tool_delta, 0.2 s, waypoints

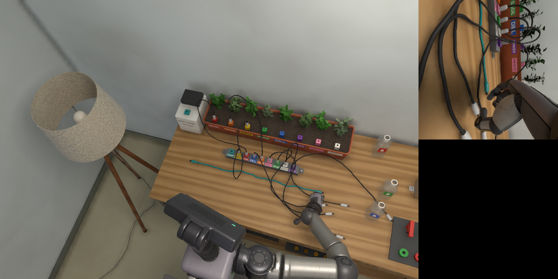R 270 1629 458, 50 87 0, -1 0 100, 11, tips 14 23 90, 14 56 91, 5 36 62, -8 34 55. Base. Camera 2460, -13 89 45, 99 15 0

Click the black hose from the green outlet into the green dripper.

R501497524500500501494t500506498i501493497m500500499r500500499
